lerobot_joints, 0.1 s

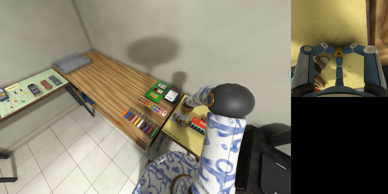R joints -31 36 -5 115 5 29 -17, 436 185 784, 1 0 -100, 78 63 1, 20, tips 0 -20 132, 15 8 132, -15 9 131. Torso joints 485. Base. Camera 2 196 1505, 51 38 -77, 59 -81 0
{"j1.pos": -30.6, "j2.pos": 35.7, "j3.pos": -5.0, "j4.pos": 114.7, "j5.pos": 5.3, "j6.pos": 29.4, "j7.pos": -17.2, "grip.pos": 14, "thumb_x.pos": 0.0, "thumb_y.pos": -19.6, "thumb_z.pos": 131.6, "index_x.pos": 15.2, "index_y.pos": 8.0, "index_z.pos": 131.7, "middle_x.pos": -15.4, "middle_y.pos": 8.6, "middle_z.pos": 131.4, "t1.pos": 485.5, "forward.pos": 0.0, "left.pos": 0.0, "turn_left.pos": 0.0}

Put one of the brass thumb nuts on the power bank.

{"j1.pos": -30.6, "j2.pos": 35.6, "j3.pos": -5.0, "j4.pos": 114.7, "j5.pos": 5.3, "j6.pos": 29.4, "j7.pos": -17.2, "grip.pos": 4, "thumb_x.pos": 0.0, "thumb_y.pos": -14.2, "thumb_z.pos": 128.6, "index_x.pos": 6.7, "index_y.pos": 3.3, "index_z.pos": 126.2, "middle_x.pos": -8.4, "middle_y.pos": 4.5, "middle_z.pos": 127.4, "t1.pos": 485.5, "forward.pos": -0.1, "left.pos": 0.0, "turn_left.pos": 0.0}
